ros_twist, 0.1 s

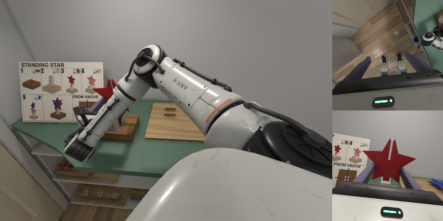R 567 -436 168, 41 -91 1, -91 -41 0, 89. L 440 25 302, 0 0 -100, 0 -100 0, 128. Base. Head -60 35. Camera 114 -76 490, 41 -71 -57, -86 -50 0

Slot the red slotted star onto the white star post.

right_twist: {linear: {x: 0.000, y: 0.000, z: -0.022}, angular: {x: 0.00, y: 0.00, z: 0.00}}
right_gripper: {position: 0.079}
left_twist: {linear: {x: 0.000, y: 0.000, z: 0.000}, angular: {x: 0.00, y: 0.00, z: 0.00}}
left_gripper: {position: 0.128}
cmd_vel: {linear: {x: 0.000, y: 0.000}, angular: {z: 0.00}}
head: {pan: 0.00, tilt: 0.00}
